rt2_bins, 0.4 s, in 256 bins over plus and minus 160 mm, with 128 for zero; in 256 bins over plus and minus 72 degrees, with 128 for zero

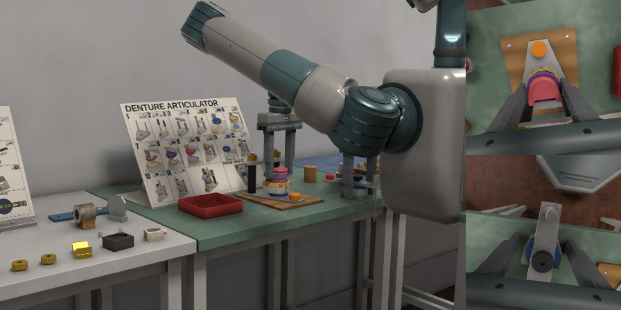R 422 -182 837, -1 0 -100, 0 100 0, 82. L 547 10 900, 0 0 -100, -1 100 0, 62. Base. Camera -615 1078 1220, 78 -61 -17, -61 -79 1

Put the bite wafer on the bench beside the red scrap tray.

0 131 125 174 128 128 117 92 107 160 142 128 128 128 151 128 128 128
